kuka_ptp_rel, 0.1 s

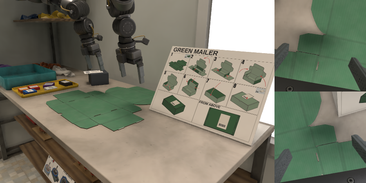R joints 101 17 -120 89 -57 -1 -15, 614 -156 146, 22 4 -97, -5 -100 -5, 110. L joints 101 15 -121 85 -56 2 -21, 627 142 147, 22 -6 -97, -3 -100 5, 110. Torso joints 802. Base. Camera 22 -817 354, 65 70 -29, 73 -69 0

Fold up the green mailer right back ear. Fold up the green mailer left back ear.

R: PTP_REL {A1 -0.02, A2 -0.05, A3 -0.01, A4 -0.04, A5 0.01, A6 0.00, A7 -0.03}
L: PTP_REL {A1 0.00, A2 0.04, A3 -0.04, A4 0.00, A5 0.09, A6 0.05, A7 -0.28}
